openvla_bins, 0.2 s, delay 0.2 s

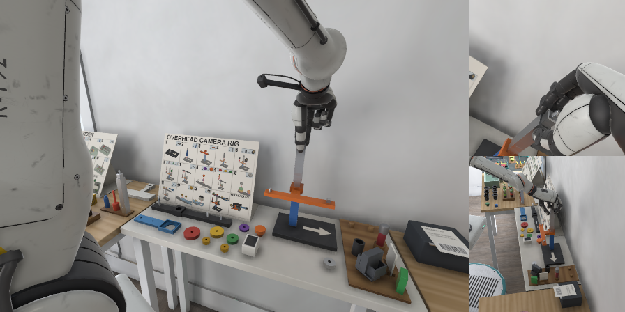R 208 -42 645, 7 87 49, 37 -48 80, 21, tips 22 44 177, 34 85 178, 10 86 177, -15 61 79, -31 60 72. Camera 481, 1 -95 -31

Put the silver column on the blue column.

128 132 129 128 128 128 11 128 128 128 128 128 128 128 128 128 128 128 128 128 128 128
